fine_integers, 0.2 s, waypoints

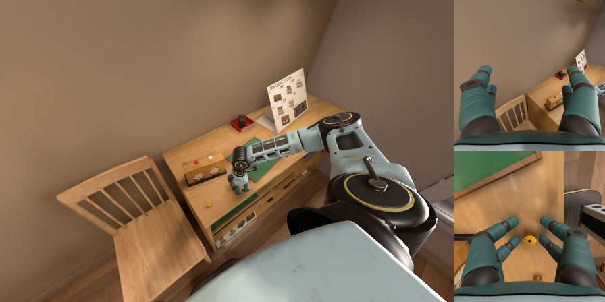R 382 -280 16, 0 0 -100, -99 16 0, 32, tips 18 -24 131, 19 24 131, -19 24 131, -19 -24 131. L 435 197 561, 79 -60 -14, -61 -79 -1, 112, tips 19 66 131, 19 -66 131, -19 -66 131, -19 66 131. Base. Head -33 48. Camera 118 -43 673, 55 -37 -75, -55 -83 0
38237,-28039,1599,-20270,23942,34,3192,1847,-2395,13091,1857,2416,13120,-1857,2395,13115,-1857,-2394,13125,43546,19691,56138,19887,-6832,17283,11170,1858,6612,13103,1857,-6615,13100,-1857,-6615,13100,-1857,6615,13100,0,0,0,-5836,8450

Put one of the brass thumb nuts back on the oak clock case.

38235,-28043,1608,-20269,23944,39,1801,1847,-1600,13091,1857,1919,13120,-1857,1897,13115,-1857,-1896,13125,43542,19687,56140,19889,-6831,17278,11170,1858,6612,13103,1857,-6616,13100,-1857,-6616,13100,-1857,6616,13100,-1,-9,-1,-5833,8447
